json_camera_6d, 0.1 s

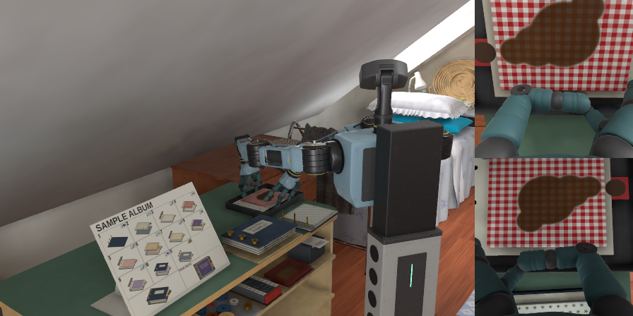R 181 167 2222, -33 77 55, 64 -24 73, 55, tips 18 -92 115, 19 -21 85, -19 38 131, -19 -38 130. L 72 148 2314, 21 97 14, -64 24 -73, 55, tips 18 92 115, 19 21 85, -19 -38 131, -19 38 131. Base. Camera 850, -3 -96 -29
{"right": {"position": [0.181, 0.167, 2.222], "rotation": [-0.694, -0.592, 0.409, 0.638, -0.243, 0.731], "gripper": 0.055, "thumb": [0.018, -0.092, 0.115], "index": [0.019, -0.021, 0.085], "middle": [-0.019, 0.038, 0.131], "ring": [-0.019, -0.038, 0.130]}, "left": {"position": [0.072, 0.148, 2.314], "rotation": [0.741, -0.069, -0.668, -0.637, 0.245, -0.731], "gripper": 0.055, "thumb": [0.018, 0.092, 0.115], "index": [0.019, 0.021, 0.085], "middle": [-0.019, -0.038, 0.131], "ring": [-0.019, 0.038, 0.131]}, "base": [0.000, 0.000, 0.000]}

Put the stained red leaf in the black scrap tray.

{"right": {"position": [0.183, 0.164, 2.220], "rotation": [-0.693, -0.595, 0.407, 0.638, -0.243, 0.731], "gripper": 0.054, "thumb": [0.018, -0.092, 0.115], "index": [0.019, -0.022, 0.085], "middle": [-0.019, 0.038, 0.131], "ring": [-0.019, -0.038, 0.131]}, "left": {"position": [0.071, 0.144, 2.314], "rotation": [0.741, -0.072, -0.668, -0.636, 0.244, -0.732], "gripper": 0.055, "thumb": [0.018, 0.092, 0.115], "index": [0.019, 0.021, 0.085], "middle": [-0.019, -0.038, 0.131], "ring": [-0.019, 0.038, 0.131]}, "base": [0.000, 0.000, 0.000]}
